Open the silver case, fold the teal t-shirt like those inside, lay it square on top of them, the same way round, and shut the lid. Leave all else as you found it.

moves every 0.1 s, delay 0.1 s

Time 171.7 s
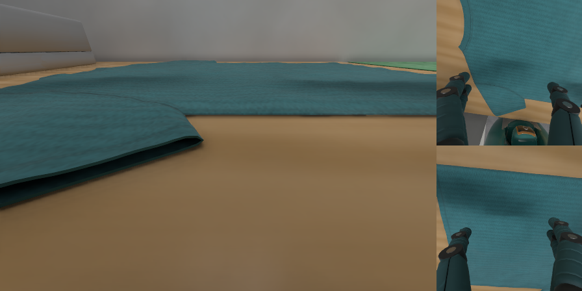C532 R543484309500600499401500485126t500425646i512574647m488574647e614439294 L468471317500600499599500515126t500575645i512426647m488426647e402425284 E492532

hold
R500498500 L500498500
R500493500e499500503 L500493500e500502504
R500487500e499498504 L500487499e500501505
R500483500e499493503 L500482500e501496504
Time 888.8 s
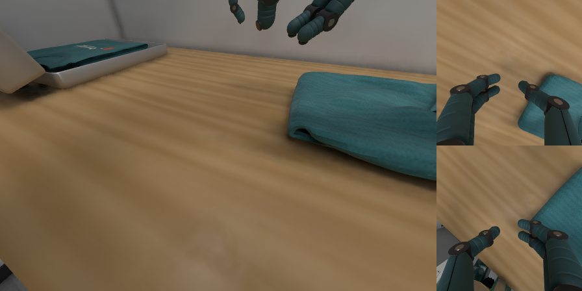C542 R518505303474596509593522530030t500476645i512522646m488523647e600480291 L517505353499599511600501497030t500524646i512477646m488476647e458454301 E500542

R514501511502504501500 L496501501501503503500
R519502515503505501500m500502500 L495502502501504504500
R522502518503506502500 L496502502502505505500m500499500
R523501520504506502500 L495502502502505505500
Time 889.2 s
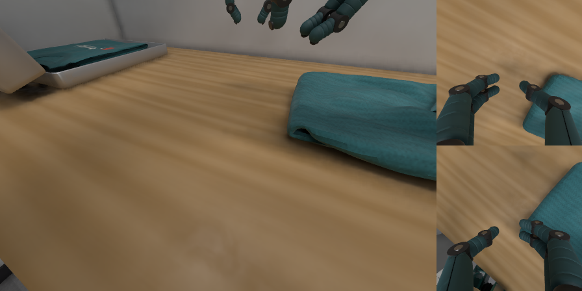C542 R525506309473595515594523524034t500474645i512525646m488524647e607481286 L515506354495599513599506492034t500526646i512475646m488476647e458454301 E500542

R524502521504507502500 L495502501502506505500
R525502522504507502500 L494502502502506505500
R526502524504508502500 L494502503503506506500
R526503527505508503500 L495502502503507507500
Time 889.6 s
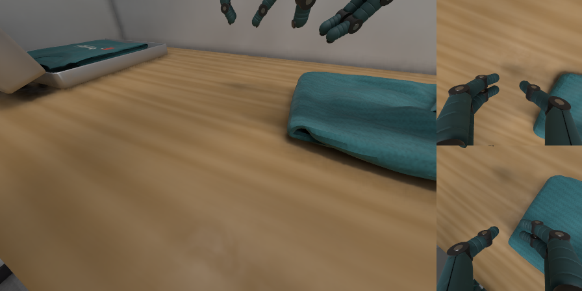C542 R536507321472593524596525514034t500474645i512525646m488525647e615480280 L512507355487598518597516482034t500526646i512475646m488475647e458453301 E500542

R525503528505509503500 L496502502502507507500
R525503529505509502500 L496502502502507507500
R524503531506509502500 L496503502503508507500
R522503533506509503500 L497503502503508507500
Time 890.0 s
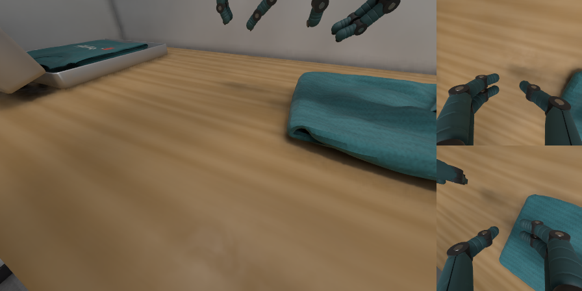C542 R547508334472589535596529504034t500474645i512525646m488525647e620481274 L510508356479595523592527472034t500526646i512475646m488475647e460453301 E500542

R520503534505510503500 L498502502503508507500
R518503535505510503500 L500502501503508507500
R515503536506510503500 L501503501503508507500
R513503537506510503500 L502503502503507507500
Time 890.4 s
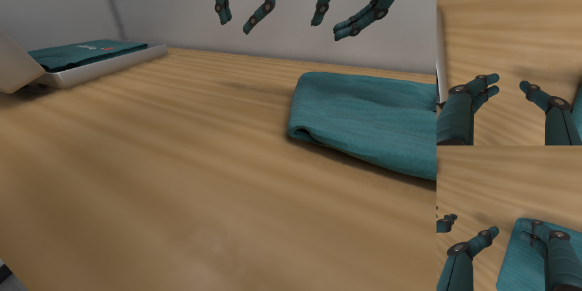C542 R553509350473585546594534492034t500474645i512525646m488525647e620483274 L510509357473591530585537463034t500526646i512475646m488475647e461453300 E500542

R512503537507510503500 L501503503503507507500
R511504537507511503500 L502503503503508507500
R511504537506511503500 L503503503503508507500
R510503536506510503500e490503509 L503502503503507507500
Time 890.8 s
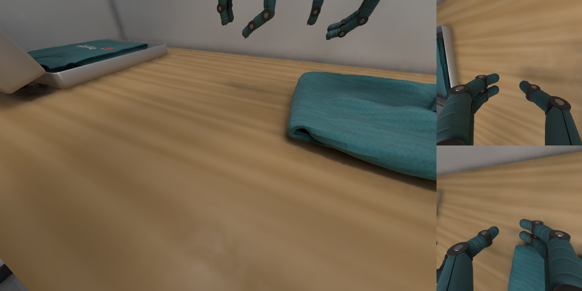C542 R558510365476580555590539482034t500474645i512525646m488525647e616486277 L510510358468587536577546457034t500526646i512475646m488475647e465453299 E500542

R509503535506510503500 L503502504503507507500
R508502534506510503500 L504502504502507506500
R507503533506509503500 L504503504502507506500
R507503532506509502500 L504502505503506506500
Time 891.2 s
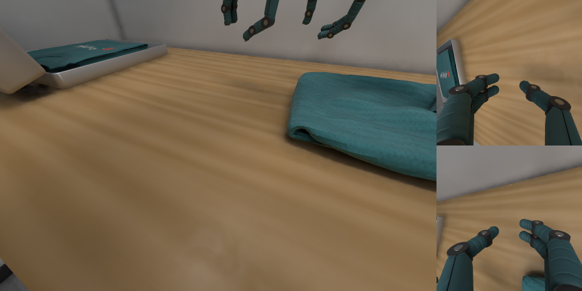C542 R561511380481574565585545473034t500474645i512525646m488525647e610488281 L512511360464583543567555451034t500526646i512475646m488475647e468454298 E500542

R506503530505508502500 L505502504503506505500
R504503528504508502500 L505502503502505505500
R503502526504507502500 L504502503502505505500
R502502523504506502500 L504502503502505504500
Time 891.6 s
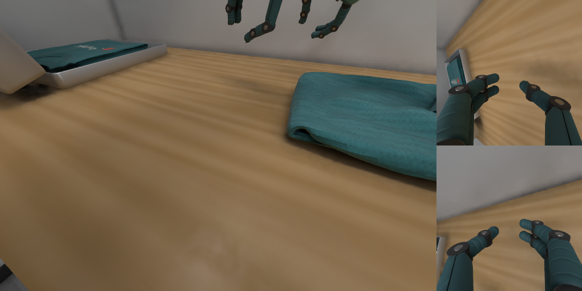C542 R563512394487569571579550466034t500474645i512525646m488525647e603490286 L514512362461578549558562447034t500526646i512475646m488475647e472455297 E500542

R502501520503505501500 L504501503501504503500
R501501512502503500500
L501501500
R500500500
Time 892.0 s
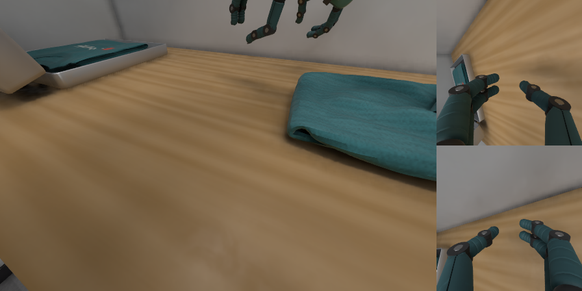C542 R564513398489567573578552464034t500474645i512525646m488525647e599490289 L515512363461577551555564446034t500526646i512475646m488475647e473455296 E500542

hold
L500500500 B500500501
B503504511
B507510528
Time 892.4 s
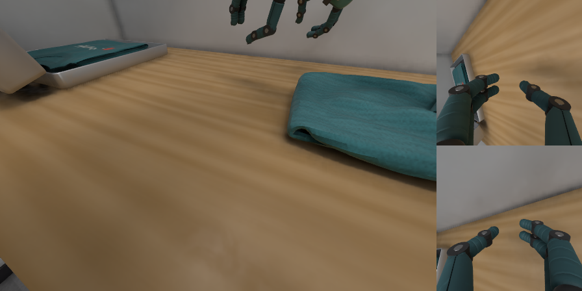C542 R563512398489567574578552464034t500474645i512525646m488525647e599490289 L515512362461577551555564446034t500526646i512475646m488475647e473456297 E500542

B511517545
B514522556
R498500501500501500500 B515523558
B513520551
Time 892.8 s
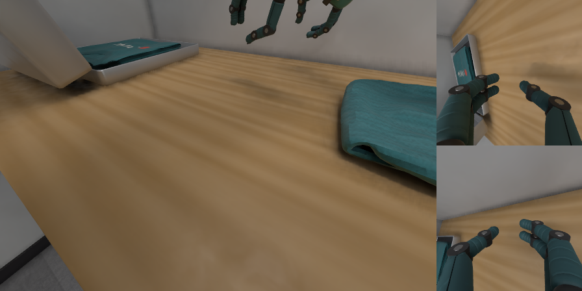C542 R563513398489567574578552464034t500474645i512525646m488525647e599490288 L515512363461577551555564446034t500526646i512475646m488475647e474455296 E500542

B509514537
B505507519
B504504513
B509508523
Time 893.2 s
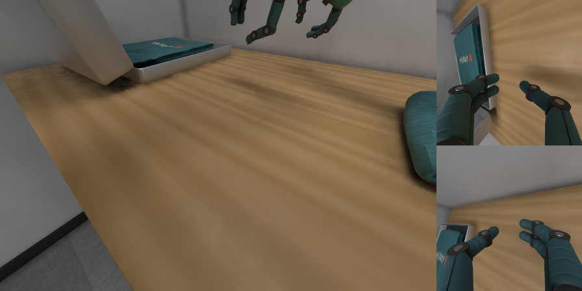C542 R564512398490567574577552464034t500474645i512525646m488525647e599490289 L515512362461577551555564446034t500526646i512475646m488475647e473456297 E500542

B515514541
B520519553
B521520555
B519517547
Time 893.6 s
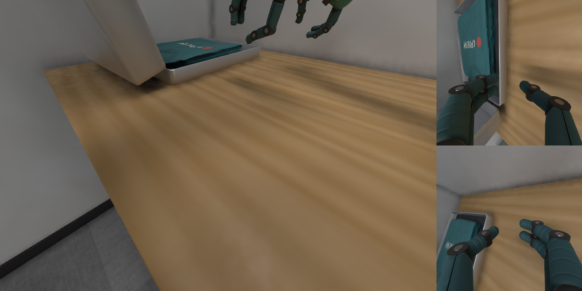C542 R563513398490567574577552464034t500474645i512525646m488525647e602490285 L515513363461577551555564446034t500526646i512475646m488475647e476455295 E500542

R502499498 B512511531
hold
hold
hold
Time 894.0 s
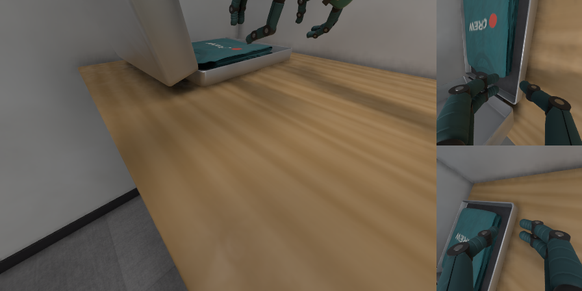C542 R564512398490567574577552464034t500474645i512525646m488525647e599490289 L515512362461577551555564446034t500526646i512475646m488475647e473456296 E500542

hold
hold
hold
hold
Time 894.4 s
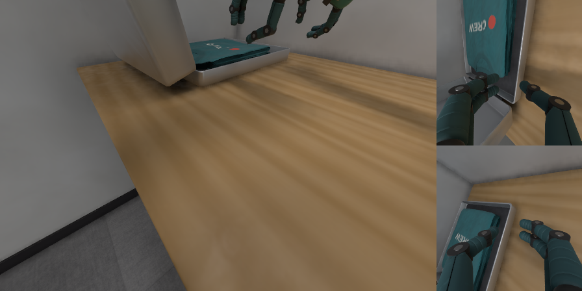C542 R564512398490567574577552464034t500474645i512525646m488525647e599490289 L515512362461577551555564446034t500526646i512475646m488475647e474456296 E500542

hold
R499501501 L500501500
R499503503 L499503501
R498504504 L499504501
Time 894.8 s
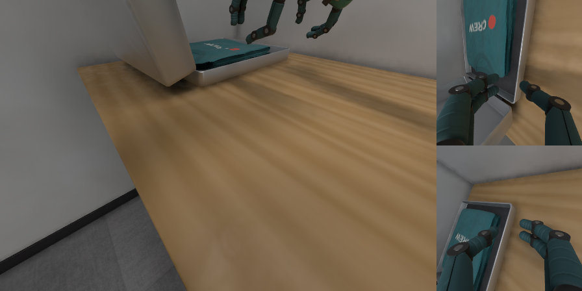C542 R563513399490567574577552464034t500474645i512525646m488525647e599490289 L515513363461577551555564446034t500526646i512475646m488475647e473456296 E500542

R498504504 L499504501
R498504504 L499504501
R498504504 L499504501
R498504504 L499504501
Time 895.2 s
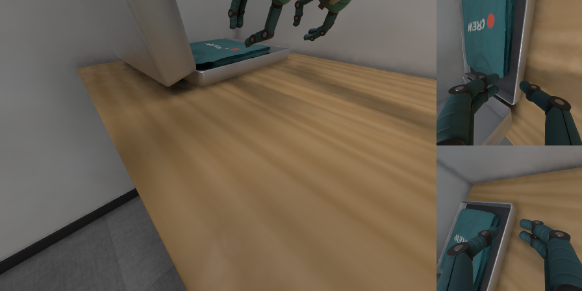C542 R562515401489567574577552464034t500474645i512525646m488525647e597491290 L514515363461577551555564446034t500526646i512475646m488475647e473457296 E500542

R499504503 L499504501
R499504503 L499504501
R498504504 L499504501
R498504504 L498504501
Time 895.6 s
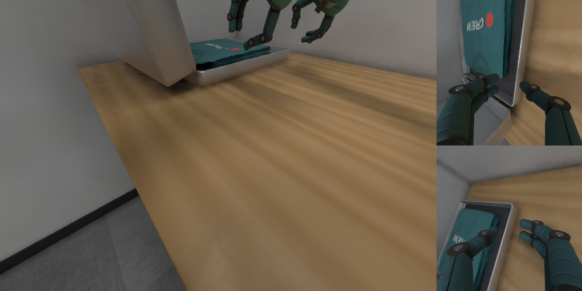C542 R562517402490567574577552464034t500474645i512525646m488525647e595491291 L514516364461577551555564446034t500526646i512475646m488475647e473458297 E500542

R498504504 L498504501
R499504504 L499504501
R498504504 L499504501
R498503504 L499504501
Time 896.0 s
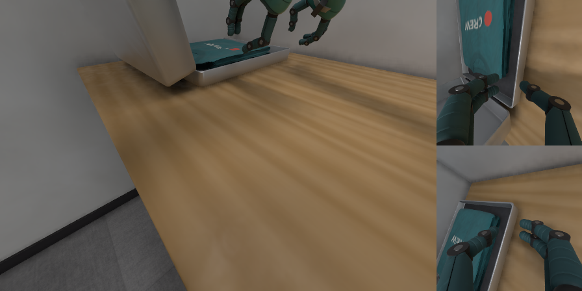C542 R561518404490567574577552464034t500474645i512525646m488525647e593491292 L513518364461577551555564446034t500526646i512475646m488475647e473459297 E500542

R498504504 L499504501
R498504504500499500500 L499504501
R499504504 L499504501
R499504504 L498503502
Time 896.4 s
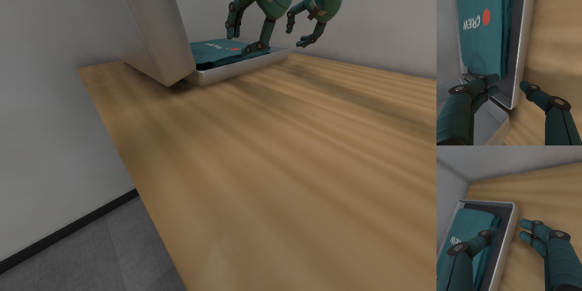C542 R560520406489567574578552464034t500474645i512525646m488525647e591491293 L513520364461577551555564446034t500526646i512475646m488475647e473460297 E500542

R498504503 L499504501
R498504503 L499504501
R498504504 L499504501
R498504504 L498504501
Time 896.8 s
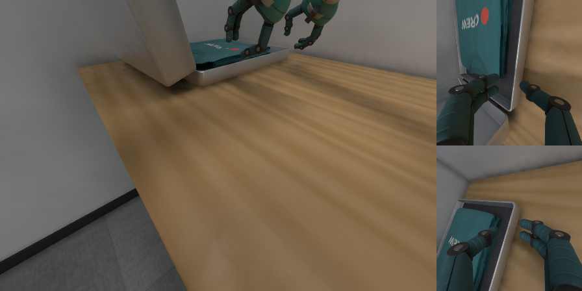C542 R559522407489567574577552464034t500474645i512525646m488525647e589491293 L512521365461577551555564446034t500526646i512475646m488475647e473461297 E500542

R498503504 L498504501
R499504504 L499504501
R498504504 L499504502
R498505504 L499504501
